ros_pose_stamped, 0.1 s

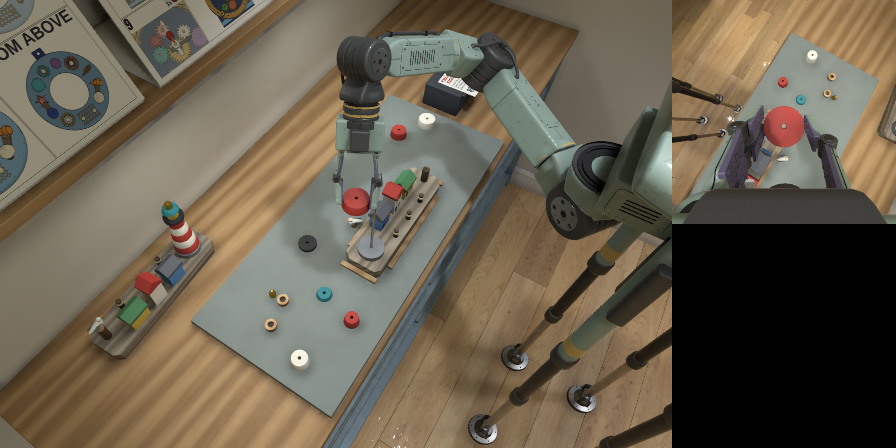R 599 236 259, -23 43 -87, 87 50 1, 51. Base. Camera 320 730 977, 32 -48 -82, -84 -54 -1
pose: {position: {x: 0.5992, y: 0.2364, z: 0.2593}, orientation: {x: -0.485, y: -0.838, z: -0.130, w: 0.214}}
gripper: {position: 0.0507}
base: {forward: 0.0000, left: 0.0000, turn_left: 0.000}

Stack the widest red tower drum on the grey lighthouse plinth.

pose: {position: {x: 0.5788, y: 0.2091, z: 0.2562}, orientation: {x: -0.484, y: -0.838, z: -0.126, w: 0.217}}
gripper: {position: 0.0407}
base: {forward: -0.0001, left: 0.0000, turn_left: 0.000}
